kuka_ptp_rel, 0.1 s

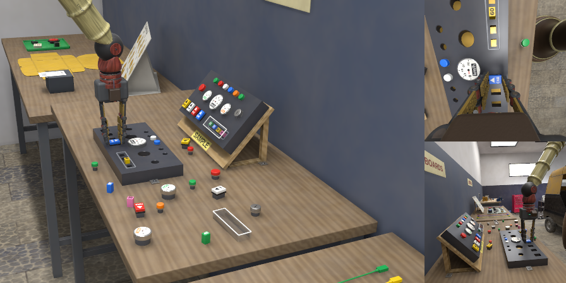R joints 4 21 33 90 0 35 106, 598 -38 922, 1 0 -100, -94 33 -1, 32. Torso joints 279. Camera -248 -1361 1545, 64 67 -38, 73 -68 2

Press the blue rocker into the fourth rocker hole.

PTP_REL {A1 0.00, A2 0.10, A3 0.00, A4 -0.07, A5 0.00, A6 -0.02, A7 0.00}
GRIP(46.6)
